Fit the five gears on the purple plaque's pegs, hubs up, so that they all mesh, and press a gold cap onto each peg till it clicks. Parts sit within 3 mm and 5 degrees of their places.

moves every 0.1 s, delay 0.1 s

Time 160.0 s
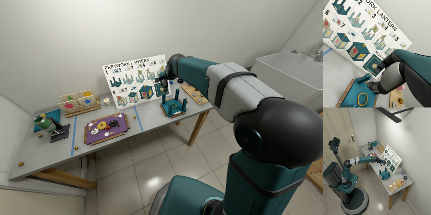C549 R499606379500600500470500595016t515526624i515568625m506544574e537537271 E525549

B473502425
B474502430
R500500500 B476502435
B478502440
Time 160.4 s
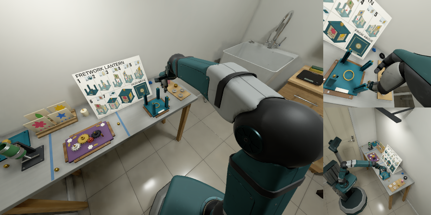C549 R500606379500600500470500595016t515526624i515568625m506544574e538537270 E525549

R500500500 B481502448
B484501456
B487501464
R500500501 B490501472
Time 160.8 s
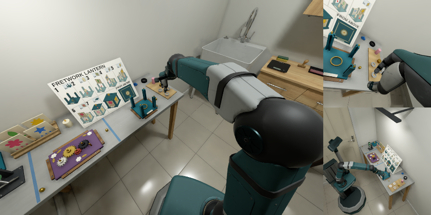C549 R499606379500600500470500595016t515526624i515568625m506544574e538537270 E525549

B493501480
R499500500 B496501489
B501501497
B509501505
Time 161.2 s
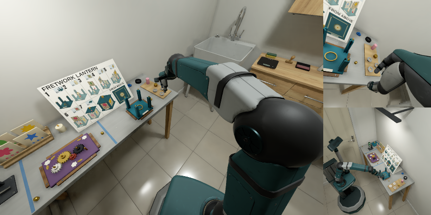C549 R499606379500600500470500595016t515526624i515568625m506544574e538537270 E525549

B519501513
B529501519
B539501525
R499500500 B548502531
